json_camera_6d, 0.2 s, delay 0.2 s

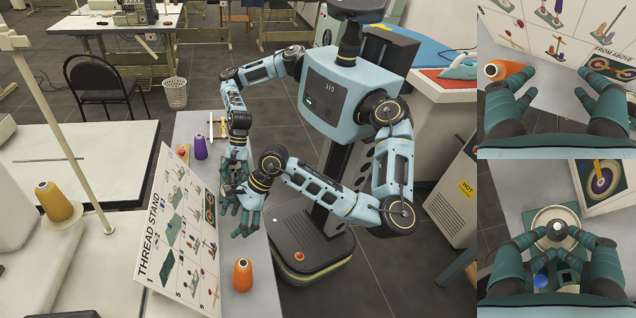R -16 79 983, -10 97 23, -98 -13 12, 27, tips 18 -21 131, 19 23 131, -19 7 126, -19 -6 126. L -11 176 749, -44 79 44, -39 -60 70, 62, tips 19 39 131, 19 -39 131, -19 -39 131, -19 38 131. Base. Camera 754, 1 -76 -66
{"right": {"position": [-0.016, 0.079, 0.983], "rotation": [-0.149, 0.213, -0.966, -0.984, -0.132, 0.123], "gripper": 0.027, "thumb": [0.018, -0.021, 0.131], "index": [0.019, 0.023, 0.131], "middle": [-0.019, 0.007, 0.126], "ring": [-0.019, -0.006, 0.126]}, "left": {"position": [-0.011, 0.176, 0.749], "rotation": [-0.810, -0.136, -0.571, -0.389, -0.604, 0.695], "gripper": 0.062, "thumb": [0.019, 0.039, 0.131], "index": [0.019, -0.039, 0.131], "middle": [-0.019, -0.039, 0.131], "ring": [-0.019, 0.038, 0.131]}, "base": [0.000, 0.000, 0.000]}

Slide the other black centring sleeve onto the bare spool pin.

{"right": {"position": [-0.016, 0.078, 0.983], "rotation": [-0.150, 0.213, -0.966, -0.983, -0.132, 0.123], "gripper": 0.032, "thumb": [0.018, -0.025, 0.131], "index": [0.019, 0.026, 0.131], "middle": [-0.019, 0.010, 0.126], "ring": [-0.019, -0.010, 0.126]}, "left": {"position": [-0.011, 0.176, 0.748], "rotation": [-0.810, -0.136, -0.571, -0.389, -0.604, 0.695], "gripper": 0.062, "thumb": [0.019, 0.039, 0.131], "index": [0.019, -0.039, 0.131], "middle": [-0.019, -0.039, 0.131], "ring": [-0.019, 0.039, 0.131]}, "base": [0.000, 0.000, 0.000]}
